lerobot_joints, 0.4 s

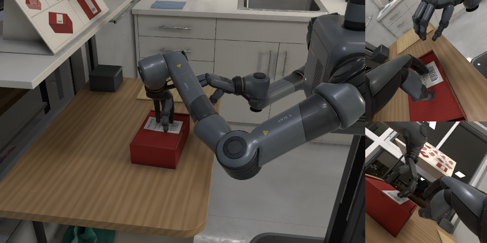R joints -18 48 -34 132 -65 -34 92, 463 -130 906, 77 15 -62, 61 13 78, 33, tips 17 22 123, 26 72 124, 6 72 125, -15 72 121. L joints 52 28 -42 96 73 -88 -23, 540 -9 878, -7 18 -98, -5 98 18, 55, tips 17 -13 124, 27 -81 125, 6 -89 126, -16 -81 121. Torso joints 586. Base. Camera 371 998 1487, 10 -85 -51, -99 -12 1
{"right_j1.pos": -17.7, "right_j2.pos": 48.2, "right_j3.pos": -33.8, "right_j4.pos": 132.4, "right_j5.pos": -65.2, "right_j6.pos": -34.3, "right_j7.pos": 92.4, "right_grip.pos": 35, "right_thumb_x.pos": 16.8, "right_thumb_y.pos": 22.0, "right_thumb_z.pos": 123.3, "right_index_x.pos": 25.8, "right_index_y.pos": 71.7, "right_index_z.pos": 124.5, "right_middle_x.pos": 5.6, "right_middle_y.pos": 71.9, "right_middle_z.pos": 124.6, "right_ring_x.pos": -14.8, "right_ring_y.pos": 72.1, "right_ring_z.pos": 121.0, "left_j1.pos": 52.1, "left_j2.pos": 28.2, "left_j3.pos": -41.6, "left_j4.pos": 96.0, "left_j5.pos": 73.5, "left_j6.pos": -87.9, "left_j7.pos": -23.5, "left_grip.pos": 58, "left_thumb_x.pos": 16.8, "left_thumb_y.pos": -12.7, "left_thumb_z.pos": 123.6, "left_index_x.pos": 26.6, "left_index_y.pos": -80.6, "left_index_z.pos": 124.7, "left_middle_x.pos": 5.6, "left_middle_y.pos": -88.6, "left_middle_z.pos": 126.2, "left_ring_x.pos": -15.7, "left_ring_y.pos": -81.2, "left_ring_z.pos": 120.8, "t1.pos": 585.7, "forward.pos": 0.0, "left.pos": 0.0, "turn_left.pos": 0.0}

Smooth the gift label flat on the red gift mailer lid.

{"right_j1.pos": -23.1, "right_j2.pos": 70.4, "right_j3.pos": -12.4, "right_j4.pos": 131.1, "right_j5.pos": -41.5, "right_j6.pos": -14.8, "right_j7.pos": 97.7, "right_grip.pos": 43, "right_thumb_x.pos": 16.8, "right_thumb_y.pos": 18.1, "right_thumb_z.pos": 123.3, "right_index_x.pos": 25.9, "right_index_y.pos": 75.9, "right_index_z.pos": 124.5, "right_middle_x.pos": 5.6, "right_middle_y.pos": 76.0, "right_middle_z.pos": 124.7, "right_ring_x.pos": -14.9, "right_ring_y.pos": 75.4, "right_ring_z.pos": 121.0, "left_j1.pos": 48.8, "left_j2.pos": 30.4, "left_j3.pos": -42.0, "left_j4.pos": 103.3, "left_j5.pos": 73.2, "left_j6.pos": -89.6, "left_j7.pos": -19.5, "left_grip.pos": 55, "left_thumb_x.pos": 16.9, "left_thumb_y.pos": -12.7, "left_thumb_z.pos": 123.6, "left_index_x.pos": 26.6, "left_index_y.pos": -81.0, "left_index_z.pos": 124.7, "left_middle_x.pos": 5.6, "left_middle_y.pos": -82.3, "left_middle_z.pos": 125.4, "left_ring_x.pos": -15.6, "left_ring_y.pos": -81.3, "left_ring_z.pos": 120.9, "t1.pos": 585.2, "forward.pos": -0.1, "left.pos": 0.0, "turn_left.pos": 0.0}
